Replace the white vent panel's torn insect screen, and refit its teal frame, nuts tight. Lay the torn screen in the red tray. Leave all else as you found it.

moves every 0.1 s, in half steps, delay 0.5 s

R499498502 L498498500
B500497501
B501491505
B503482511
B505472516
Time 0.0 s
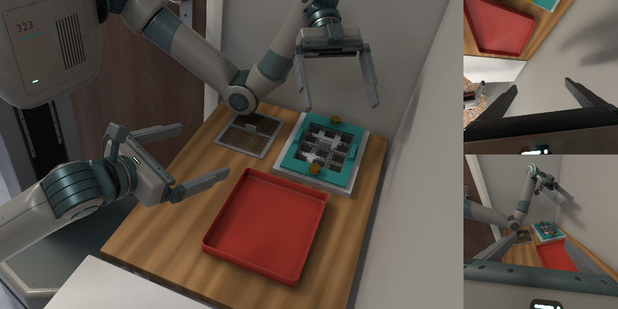C542 R494638406567527569569513428128e375661348 L562625428513549414599498514128e518667502

B506463520
B507455524
B509449528
B510444532
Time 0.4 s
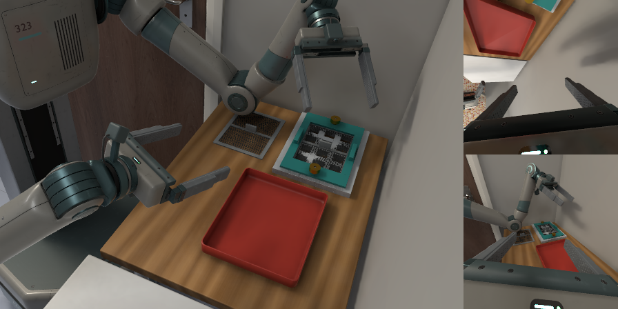C542 R493638406566527570570513430128e375661345 L562625428515549414599498516128e516667501

B511439535
L498498500 B512436536
B512434537
B512433538
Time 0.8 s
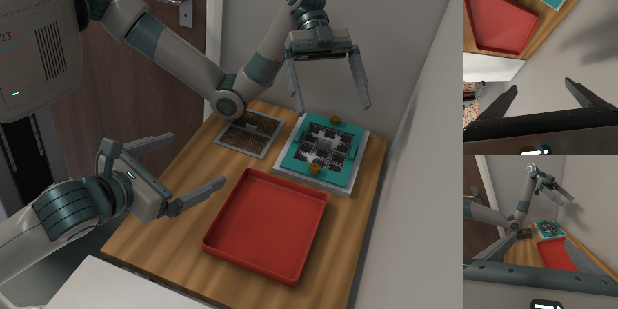C542 R490638397561527575575513435128e377661328 L557625424521549415597498523128e506667494

R498498500 B512433538
B512435536
B511439534
B510443532
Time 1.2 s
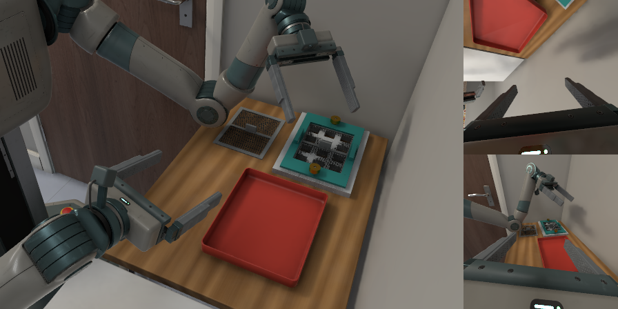C542 R487638385552527581581513443128e382661304 L551625419530549418594498534128e492667483

B509449529
B507456525
B506463521
B505471516
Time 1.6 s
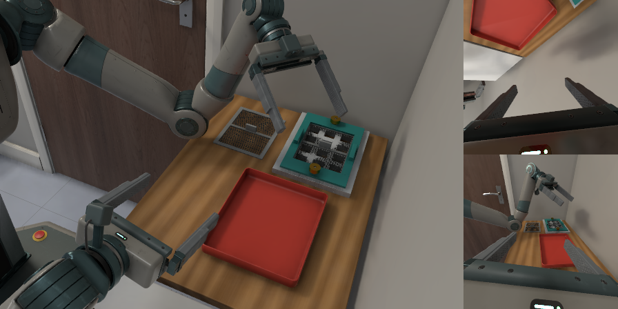C542 R486638371543527586587513453128e390661280 L545625412539549422590498544128e480667470

B503480511
B501490506
hold
hold
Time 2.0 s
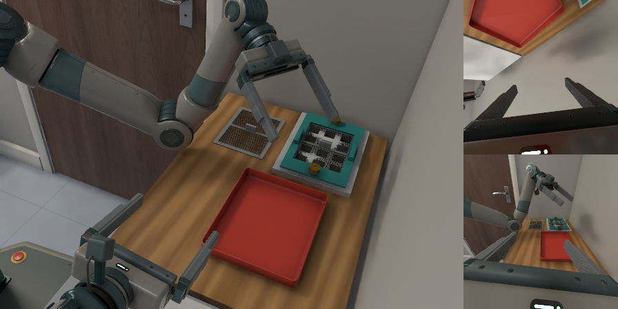C542 R485638362536527590591513460128e398661263 L541625408545549426586498551128e472667460

hold
hold
hold
hold
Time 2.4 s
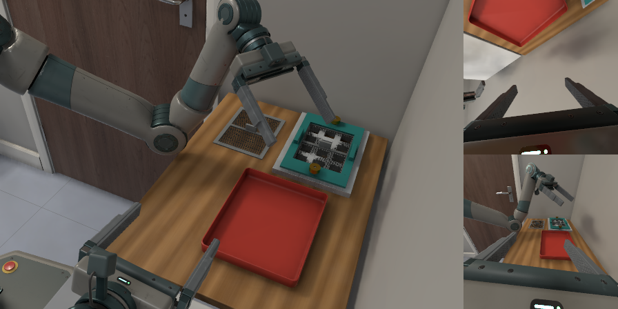C542 R485638360534527590592513462128e400661259 L540625407547549427585498553128e469667458

hold
hold
R498494500 L498494500
R498484500e502488501 L498484500e500486500
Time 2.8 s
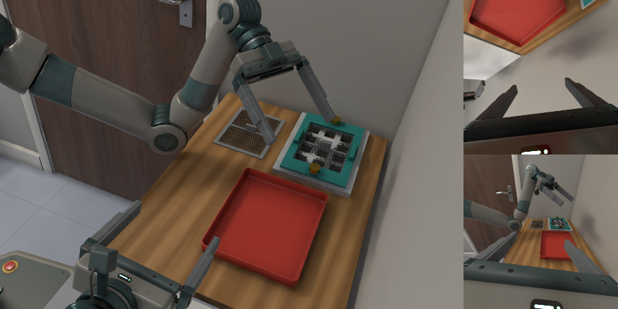C542 R485638360534527590592513462128e400661259 L540625407547549426585498553128e469667458

R498472500e502476501 L498472500e500474500
R498462500e500464502 L498460500e498462500
R496452501e500456502 L496452501e500454498
R498444500e504448501 L498442500e501446498
R498436500e507444502 L498436500e505442497
R498440500e505446503 L498440500e504444499
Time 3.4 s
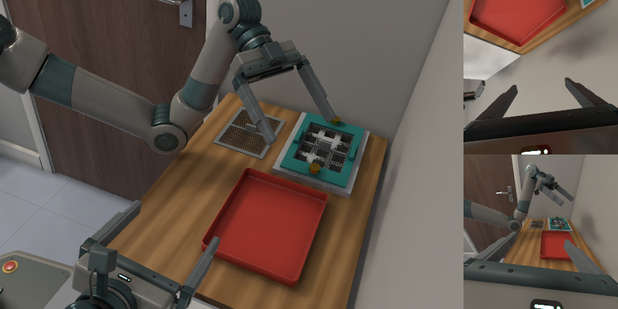C542 R485637360534527590592513462128e400659259 L540623407547549426585498553128e470665458

R498442500e505448503 L498442500e502446500
R498444500e502450501 L498446500e500448500
R498448500e502450501 L498448500e500450500
R498448500e502452501 L496448501e500450498
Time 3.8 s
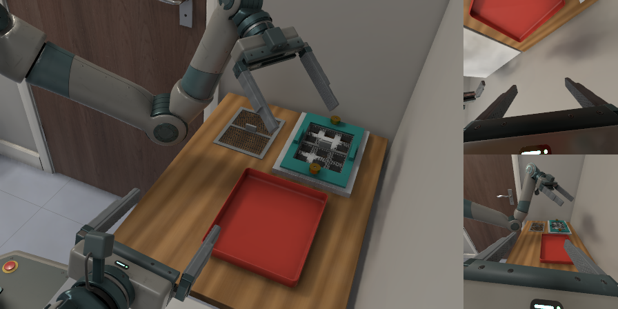C542 R485628360534527590592513462128e400650259 L540615407547549426585498553128e470655458

R498450500e502452501 L496450501e500452498
R498450500e503454503 L498450500e500452498
R496452501e501454504 L498452500e500452500
R496450501e503452503 L498448500e500450500
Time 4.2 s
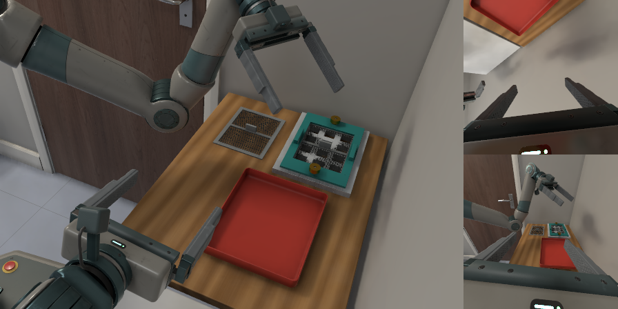C542 R485618360534527590592513462128e400640259 L540605407547549426585498553128e470646458

R496450501e503452503 L498448500e500450500
R498450500e503452503 L498448500e500452498
R498448500e503452503 L498448500e500450498
R499446502e503450503 L496448501e500450498
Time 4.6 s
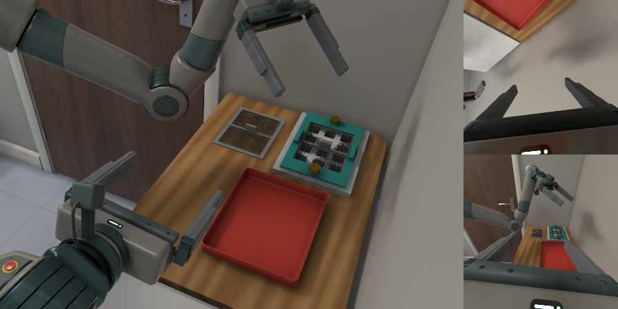C542 R485610360534527590592513462128e400632259 L540596407547549426585498553128e470638458

R499446502e503448503 L496446501e500448500
R498444500e502448501 L496444501e500446500
R498446500e502448501 L498446500e500448500
R498448500e502450501 L498446500e500448498
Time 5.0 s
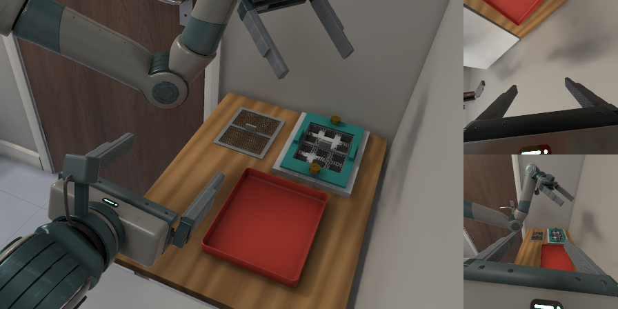C542 R485601360534527590592513462128e400623259 L540588407547549426585498553128e470629458

R496448501e502450501 L498446500e500448498
R498448500e501452504 L498448500e500450498
R496448501e503450503 L496448501e500450500
R498452500e501454504 L496452501e498452500
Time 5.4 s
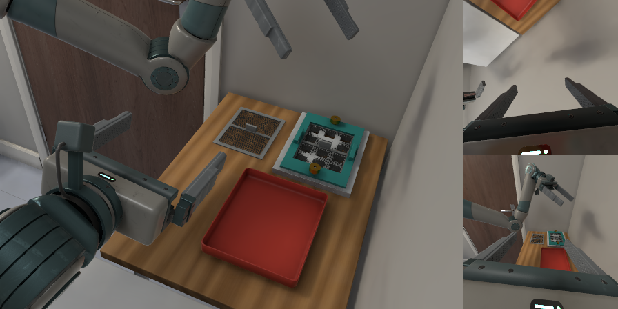C542 R485592360534527590592513462128e400614259 L540578407547549426585498553128e470619458

R498458500e499456504 L498458500e496458499
R498470500e499468504 L498468500e496468499
R496482501e501482504
hold
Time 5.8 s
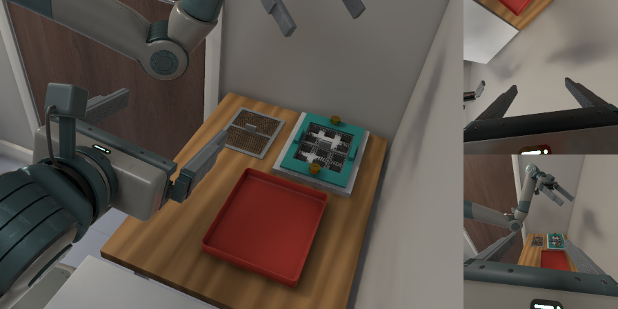C542 R485583360534527590592513462128e400605259 L540569407547549426585498553128e470610458

L498496500
hold
R498496500
hold
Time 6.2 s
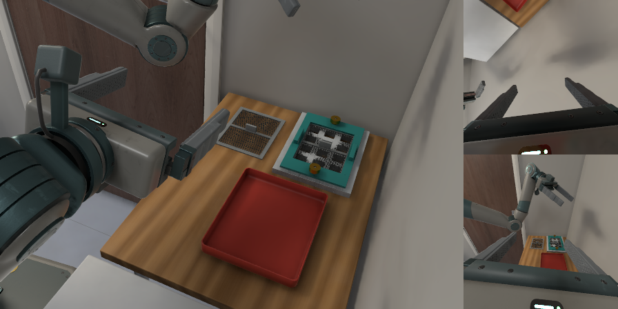C542 R485576360534527590592513462128e400598259 L540563407547549426585498553128e469605458

R498496500500500500494 L496496501500500500493
R493512506499500504500 L500510508507504494500
R488536511496502509487 L505532521516510483486
R479570522490506519500 L512564540531520469500
